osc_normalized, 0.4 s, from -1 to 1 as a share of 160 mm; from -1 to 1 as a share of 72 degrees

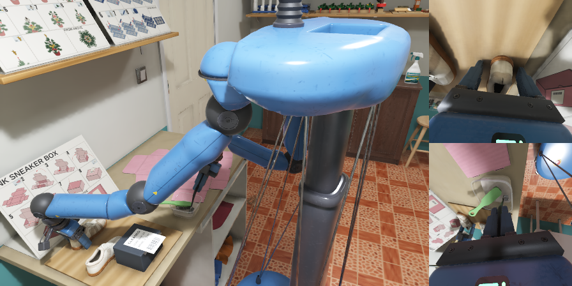R 339 42 113, 23 44 -87, -91 -23 -36, 9. L 583 429 25, 5 -31 -95, 99 15 0, 71. Base. Camera -282 793 807, 51 -73 -46, -83 -56 -3

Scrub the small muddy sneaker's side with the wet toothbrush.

[0.000, 0.000, 0.000, 0.000, 0.000, 0.000, 1.00, 0.002, 0.000, -0.004, 0.004, 0.002, -0.001, 0.34, 0.000, 0.000, 0.000]
